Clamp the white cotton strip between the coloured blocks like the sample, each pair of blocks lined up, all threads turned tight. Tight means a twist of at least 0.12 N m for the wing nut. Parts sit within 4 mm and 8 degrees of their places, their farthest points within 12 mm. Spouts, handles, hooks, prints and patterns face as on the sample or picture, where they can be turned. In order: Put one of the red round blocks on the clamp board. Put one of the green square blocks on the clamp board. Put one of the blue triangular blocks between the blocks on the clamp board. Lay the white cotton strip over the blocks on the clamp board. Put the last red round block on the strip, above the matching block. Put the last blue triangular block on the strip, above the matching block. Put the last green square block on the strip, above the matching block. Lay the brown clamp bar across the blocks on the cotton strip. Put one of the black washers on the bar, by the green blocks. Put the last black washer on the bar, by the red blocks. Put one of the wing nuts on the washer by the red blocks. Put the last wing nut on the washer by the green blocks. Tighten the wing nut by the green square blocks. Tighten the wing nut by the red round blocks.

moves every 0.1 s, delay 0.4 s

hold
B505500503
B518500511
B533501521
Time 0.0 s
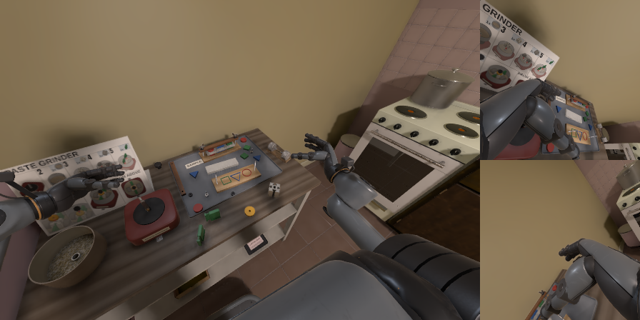C544 R552594362422517560560495580096t517487622i529606624m506607625r482607621e597598229 L405590324585525546552463423096t517513622i529394624m506393625r482393621e397607204

R496502506 B539501526
L495504506 B533501521
R499500500 L499501500 B518500510
hold
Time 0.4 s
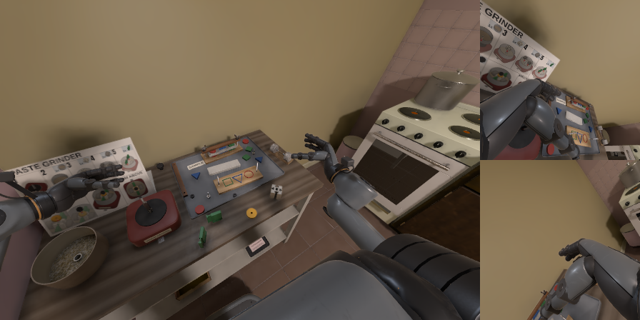C544 R551593363422517560560495580096t517487622i529606624m506607625r482607621e597598228 L405589325585525546553463423096t517513622i529394624m506393625r482393621e396607205

hold
hold
hold
L496504507
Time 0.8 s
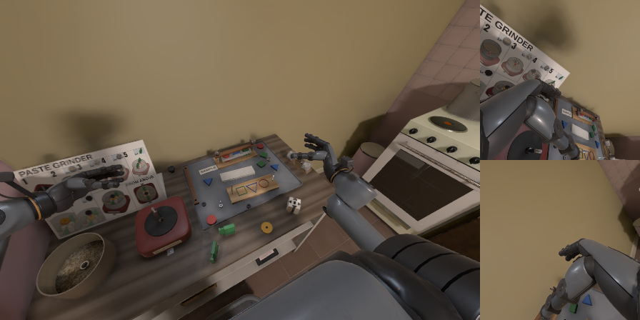C545 R552594361422518560560496580096t517487622i529606623m506607625r482607621e599598225 L406592323585525546552462424096t517513622i529394623m506393625r482393621e399607200

hold
hold
hold
hold
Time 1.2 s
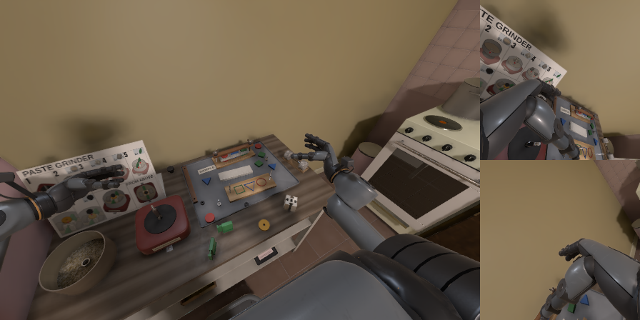C544 R552594362422517560560495580096t517487622i529606623m506607625r482607621e597598229 L405590324585525546552463423096t517513622i529394623m506393625r482393621e396607204

hold
L499501502500500499500
L501497502500499497500
L504492502501498495500e499499501
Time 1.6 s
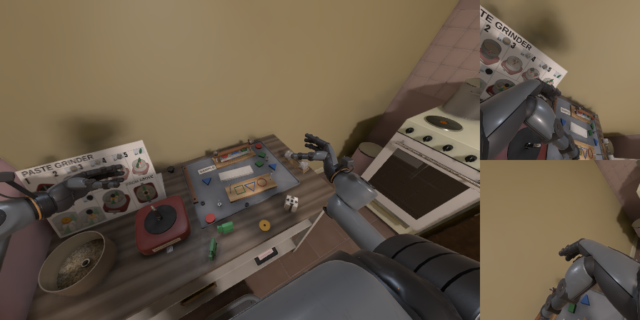C544 R552594362422517560560495580096t517487622i529606624m506607625r482607621e597598229 L405590324585525546552463423096t517513622i529394623m506393625r482393621e396607204

L506487503501498491500e498498501
L507483505501497487500e498499502
L507478507501496483500e499499503
L508474508501496479500e498499503
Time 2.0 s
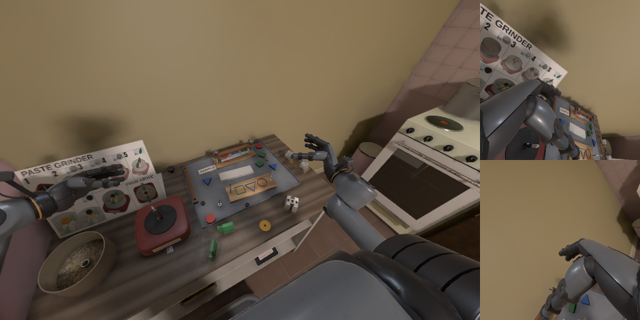C544 R552594362422517560560495580096t517487622i529606624m506607625r482607621e597598228 L406589324585522547552461424096t517513622i529394623m506393625r482393621e397607204

L509471508501496475500e498498504
L509468507500496471500e498499504
L508466507499496467500e498498504
L506465507498497464500e497498505
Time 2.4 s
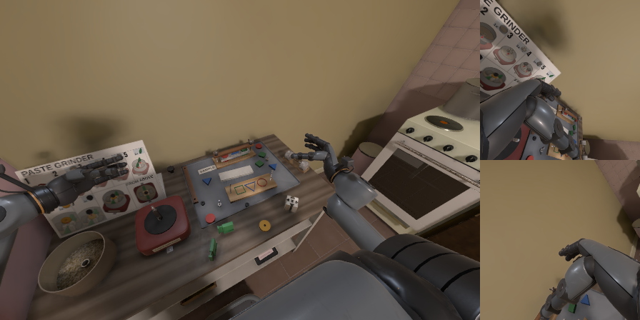C544 R552594362422517560560495580096t517487622i529606623m506607625r482607621e597598229 L409580327586502551546452425096t517513622i529394623m506393625r482393621e396606205

L504465507497499460500e497498505
L502466507495500456500e497498506
L499468506493501453500e497497506
L497472506491503451500e497497506
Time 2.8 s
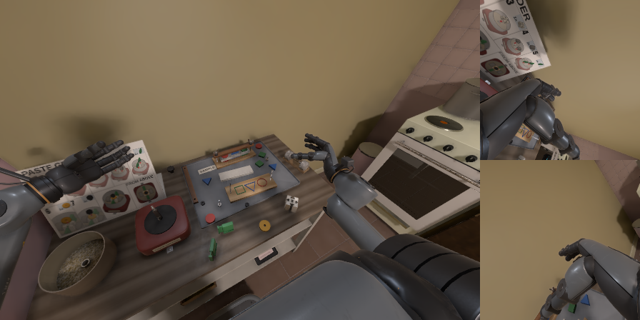C544 R552594362422517560560495580096t517487622i529606624m506607625r482607621e597598229 L412564331575464556523435428096t517513622i529394623m506393625r482393621e395605206

L496477508489505449500e497497507
L495483509487507447500e497496507
L495490510486508445500e497496506
L496496511485509444500
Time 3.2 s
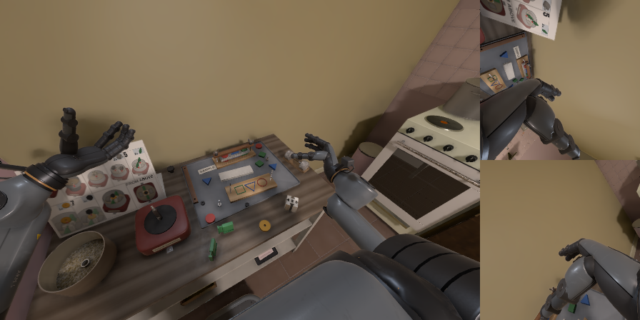C544 R552594362422517560560495580096t517487622i529606624m506607625r482607621e597598229 L412548334538430560474430434096t517513622i529394623m506393625r482393621e393604209

L498502512484510445500
L506504517485509445500
L519506524486507447500
L534513529483506451500e510504534
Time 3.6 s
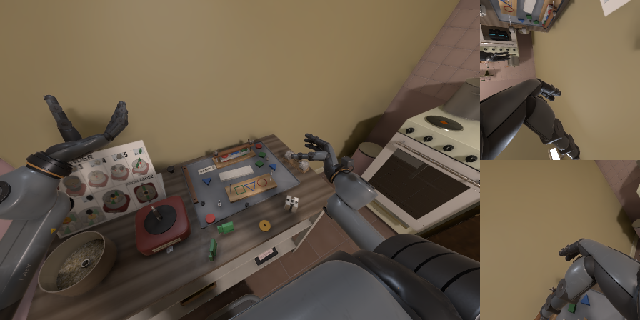C544 R552594362422517560560495580096t517487622i529606623m506607625r482607621e597598229 L407542338486433573420464452096t517513622i529394623m506393625r482393621e391602212

L545521528479506457500e510501535
L546522521477504466500e504493533
L539518513476502475500e497485530
L533519506476500482500e494481527
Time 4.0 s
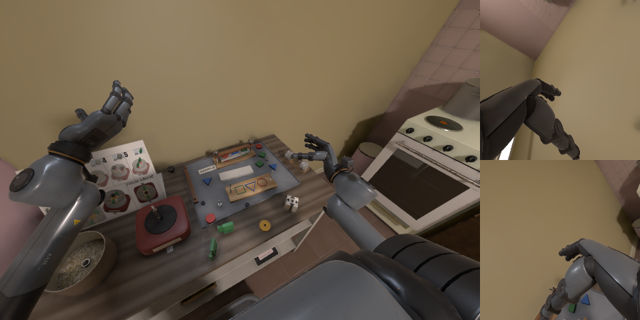C544 R552594362422517560560495580096t517487622i529606624m506607625r482607621e597598229 L411545348458477588411529465096t517513622i529394623m506393625r482393621e392602219

L532522500475499486500e494480525
L531525495475498489500e495480523
L529526490476498493500e496481520
L525525486478497496500e497482518
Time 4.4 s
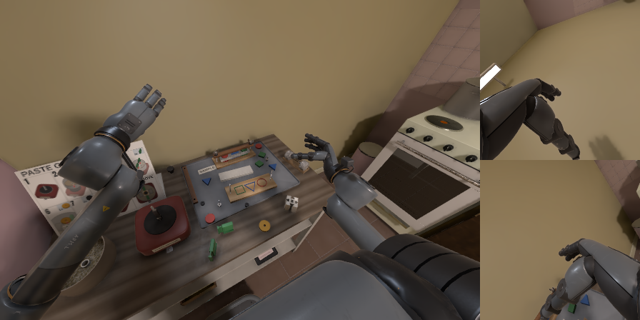C544 R552594362422517560560495580096t517487622i529606624m506607625r482607621e597598229 L429556357463529589430554453096t517513622i529394623m506393625r482393621e393600233

L520523483479497498500e497482517
L516521482481496499500e498483515
L512519482483496501500e499485513
L509516483485497502500e500487511
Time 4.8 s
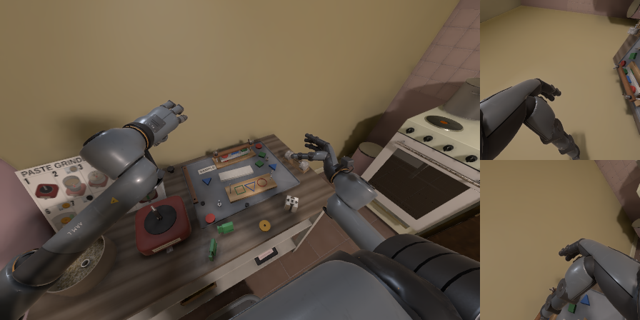C544 R552594362422517560560495580096t517487622i529606624m506607625r482607621e597598228 L443569353468563570439543433096t517513622i529394623m506393625r482393621e392591243

L507513484488497502500e501490509
L504510487490497502500e500491507
L503507490493498502500e500493506
L501504493495499502500e500495504
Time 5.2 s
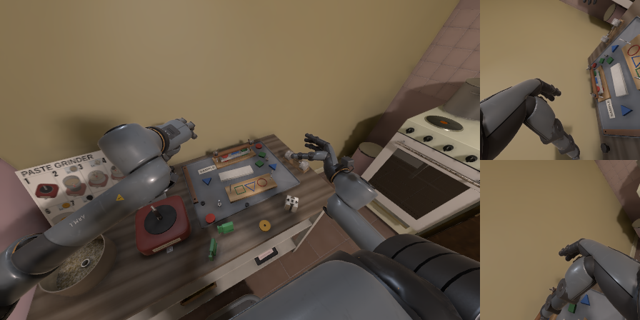C544 R552594362422517560560495580096t517487622i529606623m506607625r482607621e597598229 L450579345464580548444523420096t517513622i529394623m506393625r482393621e391584250

L500502497
hold
hold
hold
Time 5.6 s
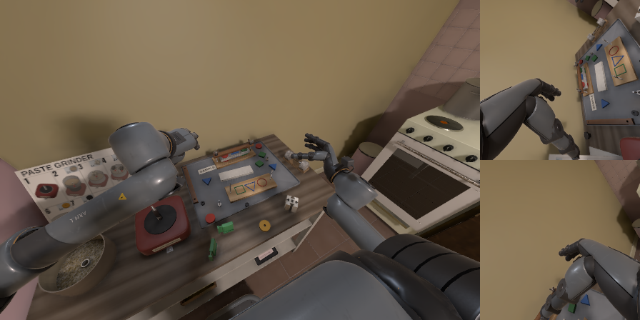C544 R552594362422517560560495580096t517487622i529606623m506607625r482607621e597598229 L452583339460584536446510416096t517513622i529394623m506393625r482393621e391580253

R500501500 L500501500
R500505500e500505500 L500505500e500505500
R500511500e500511500 L500511499e500511501
R500517500e500517500 L500517500e500517501
R500522500e499521500 L500522500e500521500
R500527500e497524499 L500527500e500524499
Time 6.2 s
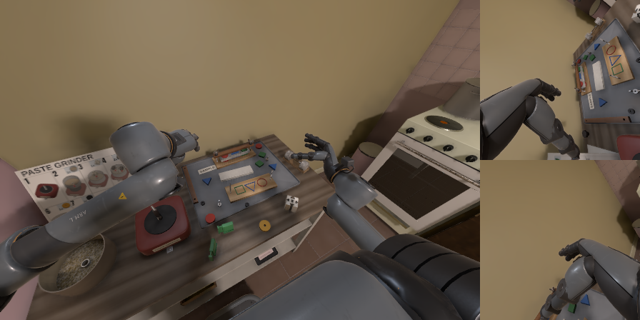C544 R552594362422517560560495580096t517487622i529606623m506607625r482607621e597598229 L451584339460585535446509416096t517513622i529394623m506393625r482393621e391580253

R499524500e498523500 L500524500e500522499
R499521500e499521500 L500521500e500521500
R500519500e500520500 L500519500e500520501
R500520500e500520500 L500520500e500520500
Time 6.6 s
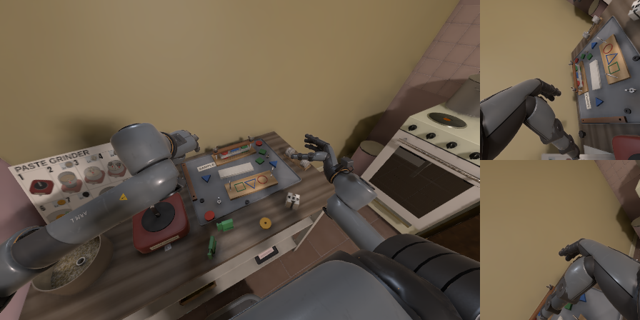C544 R552595362422517560560495580096t517487622i529606623m506607625r482607621e597598228 L451585339460585535446509416096t517513622i529394623m506393625r482393621e391580253

R500519500e501519500 L500519500e500519501
R500521499e500520499 L500521500e500520500
R500520499e500520499 L500520499e500520500
R500520500e500520500 L500520499e500520500
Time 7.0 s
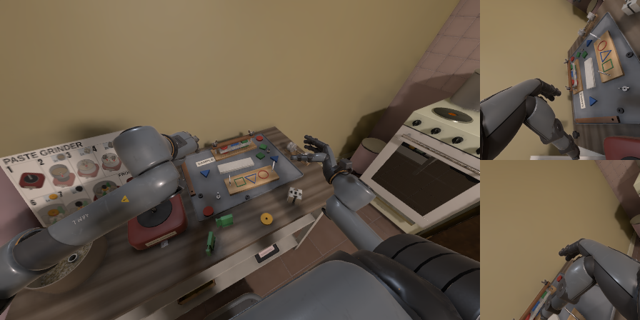C544 R552595362422517560560495580096t517487622i529606623m506607625r482607621e596599228 L452586339460585535446509416096t517513622i529394623m506393625r482393621e391580253

R500518500e501519501 L500518500e500520501
R500520500e500520500 L500520500e501520501
R500519500e501519500 L500519500e500520501
R500514500e504517501 L500514500e500517502
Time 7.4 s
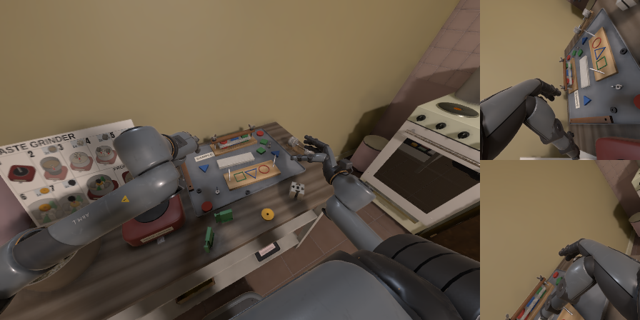C544 R552596362422517560560495580096t517487622i529606623m506607625r482607621e596599228 L452586339460585535446509416096t517513622i529394623m506393625r482393621e391580253

R500507500e504510501 L500507500e500511503
hold
hold
hold
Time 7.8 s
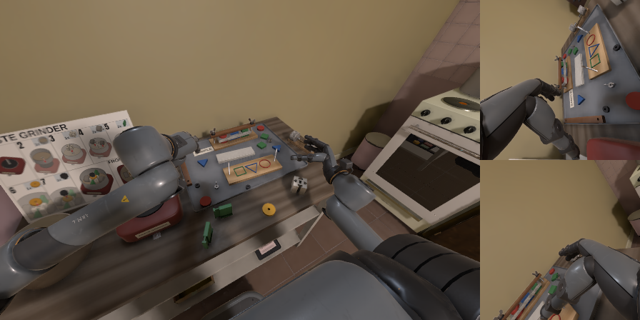C544 R552595362422517560560495580096t517487622i529606624m506607625r482607621e596599228 L452585339460585535446509416096t517513622i529394623m506393625r482393621e391580253

hold
hold
L498495503500501500500
L496488507500503500500
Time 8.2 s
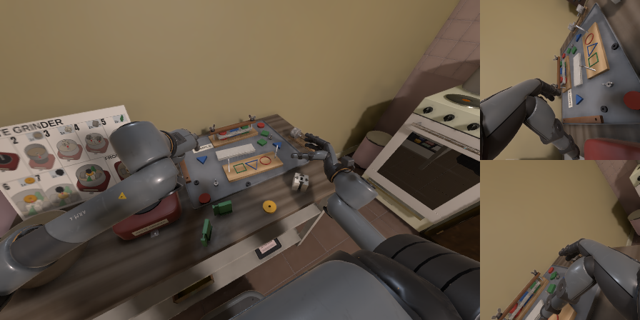C544 R552593362422517560560495580096t517487622i529606623m506607625r482607621e597598229 L452583339460585535446509416096t517513622i529394623m506393625r482393621e391579254

L494479512500506499500
L492472517500508499500
L491467520500509500500
L490464522500510500500
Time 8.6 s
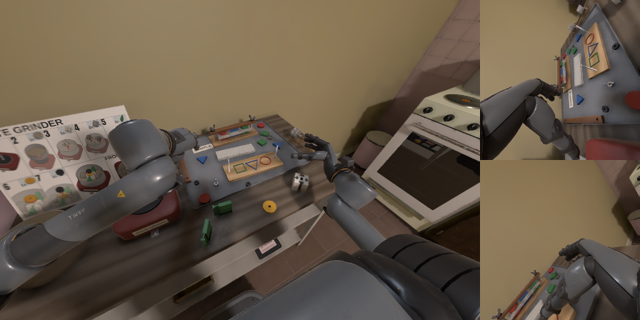C544 R552594362422517560560495580096t517487622i529606623m506607625r482607621e597598229 L451582340460585535445509417096t517513622i529394623m506393625r482393621e391579254

L490466521500509499500
L492472517500508499500
L494480512500506500500
L496487507500503500500
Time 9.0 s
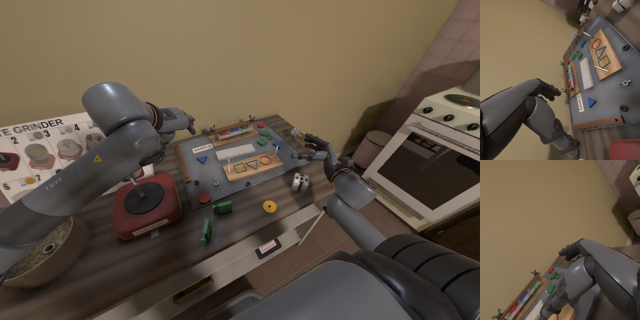C544 R552594362422517560560495580096t517487622i529606623m506607625r482607621e597598229 L448569347465585540435509424096t517513622i529394623m506393625r482393621e390573257

hold
L500499501
L500500500
hold
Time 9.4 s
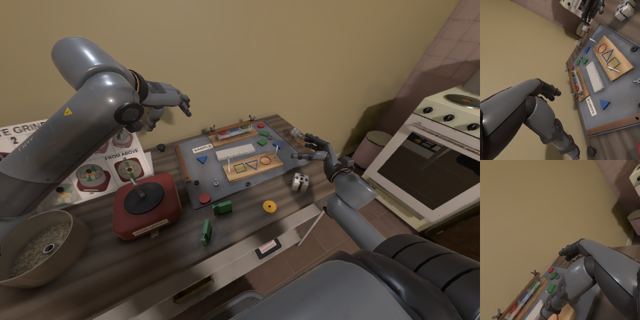C544 R552594362422517560560495580096t517487622i529606624m506607625r482607621e597598229 L445558354470585543428509431096t517513622i529394623m506393625r482393621e391565261

hold
Rm500493500r500499500
Rm500467495r502480501 L500500500500501500500
Rm500445474r504449488
Ri500499500m500449458r505438458
Rm500472461r503458448
Rr501485461
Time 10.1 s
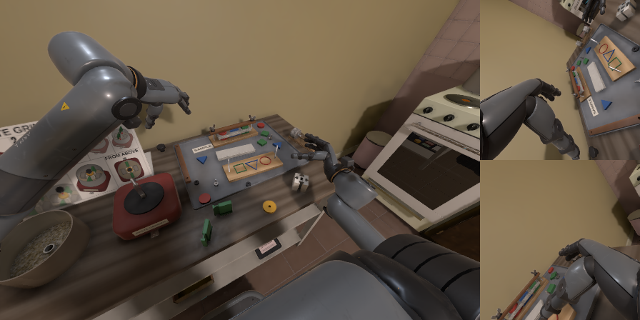C544 R552594362422517560560495580096t517487622i529606624m506605625r482607621e597598229 L445557355470585543428509432096t517513622i529394623m506393625r482393621e391564261

Rm500497492
Rm500499495r500500495
Rm500500496
R499500500
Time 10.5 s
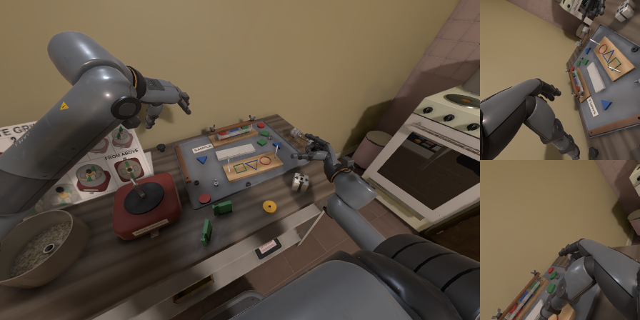C544 R552594362422517560560495580071t517487622i529605624m506546586r487541584e597598229 L445557355470585543427509432096t517513622i529394623m506393625r482393621e391564261

R495499502500499499500
R490498504501498497500
R486498506502497496500e499506511
R481498508502495494500e498509515
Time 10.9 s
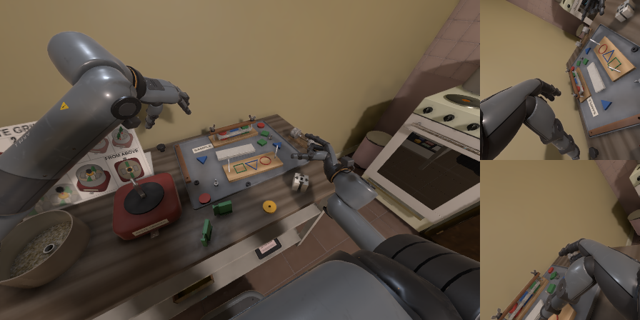C544 R552594362422517560560495580071t517487622i529605624m506544576r487540567e597598229 L445557355470585543427509432096t517513622i529394623m506393625r482393621e391564261

R475497509502494492500e499509520
R469496510502493491500e500508524
R464496509503491489500e499508527
R459495508504489487500e498508530
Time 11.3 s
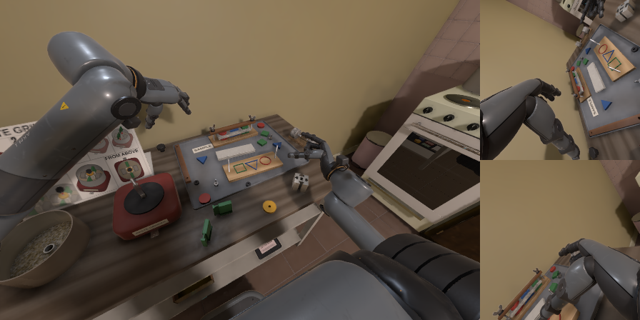C544 R548593364421519558558492581071t517487622i529605624m506544575r487540567e597599232 L445557355470585543427509432096t517513622i529394623m506393625r482393621e391564261

R455494506504488485500e498507534
R450494503505485483500e498505537
R447495499507483481500e497504539
R445494494509481479500e495502540
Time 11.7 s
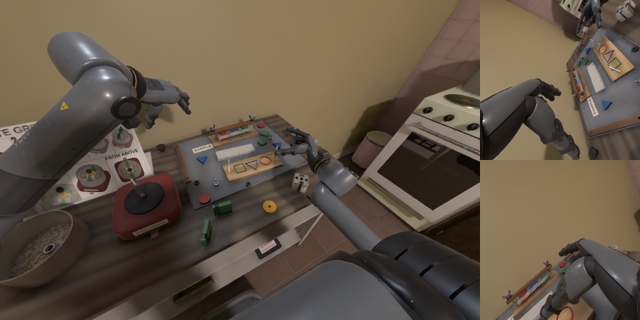C544 R534592367418528550546481587071t517487622i529605624m506544575r487540567e597603242 L445557355470585543427509432096t517513622i529394623m506393625r482393621e391564261

R445494489510479478500e494499541
R445494484512476477500e494495542
R447495479514474476500e493492542
R451496475517473475500e492490542
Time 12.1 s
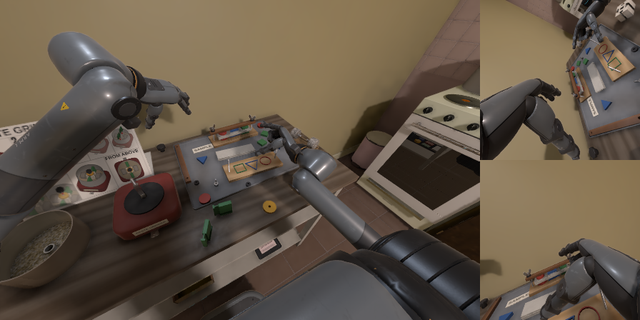C544 R512590368418545535519465592071t517487622i529605624m506544575r487540567e595606258 L445557355470585543427509432096t517513622i529394623m506393625r482393621e391564261

R456498472519472476500e492488540
R461498469520470477500e492485538
R468499468520470478500e492483535
R474500468521470479500e492482533
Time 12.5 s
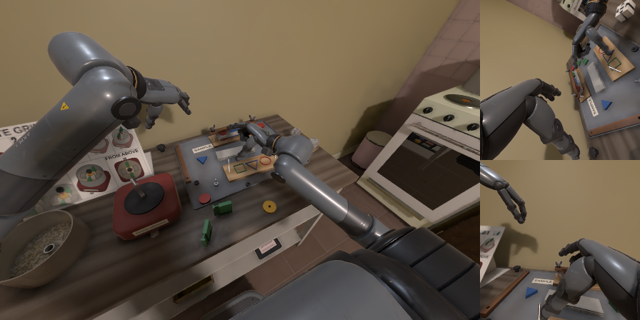C544 R489589361429568518473449582071t517487622i529605624m506544575r487540567e591605277 L445557355470585543427509432096t517513622i529394623m506393625r482393621e391564261

R480501469521470481500e492482530
R485502471520471483500e492481527
R489502474519472485500e492481524
R493502477517474487500e493482520
